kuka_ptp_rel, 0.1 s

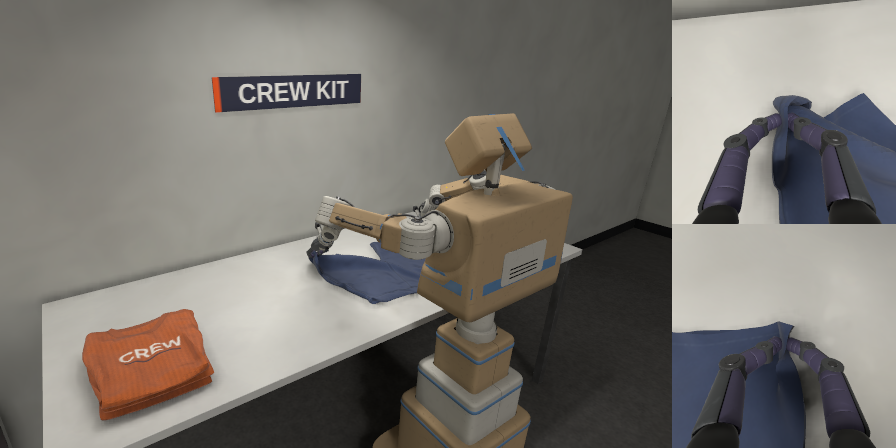R joints 91 19 -124 56 -42 -13 -123, 643 -309 825, 56 -15 -81, -24 -97 1, 1, tips 0 -9 146, 0 8 147. L joints 94 20 -122 67 -32 -16 -136, 655 227 860, 66 -6 -75, -8 -100 1, 0, tips 0 8 146, 0 -9 147. Torso joints 471. Base. Camera -703 1012 1633, 78 -51 -37, -55 -84 1

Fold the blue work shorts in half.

R: PTP_REL {A1 -0.40, A2 -0.27, A3 -0.07, A4 -0.41, A5 0.25, A6 -0.03, A7 0.00}
R: GRIP(0.0)
R: SET_thumb({thumb_x 0.0, thumb_y -2.0, thumb_z 1.0})
R: SET_index({index_x 0.0, index_y 2.0, index_z 2.0})
L: GRIP(0.0)
